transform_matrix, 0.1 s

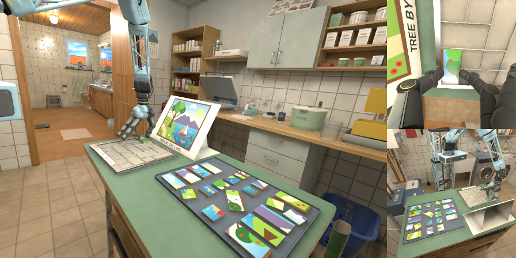R 730 77 46, 0 0 -100, -97 25 0, 33, tips 0 -29 176, 30 125 157, 0 27 178, -30 125 157. Base. Camera 30 -651 363, 84 48 -26, 51 -86 8
matrix: -0.251 -0.968 0.003 0.730 -0.968 0.251 -0.002 0.077 0.001 -0.004 -1.000 0.046; gripper: 0.033; thumb: 0.000 -0.029 0.176; index: 0.030 0.125 0.157; middle: 0.000 0.027 0.178; ring: -0.030 0.125 0.157
base: 0.000 0.000 0.000

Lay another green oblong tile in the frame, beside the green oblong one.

matrix: -0.344 -0.939 0.003 0.721 -0.939 0.344 -0.002 0.058 0.001 -0.003 -1.000 0.059; index: 0.030 0.124 0.157; middle: 0.000 0.028 0.178; ring: -0.030 0.124 0.157
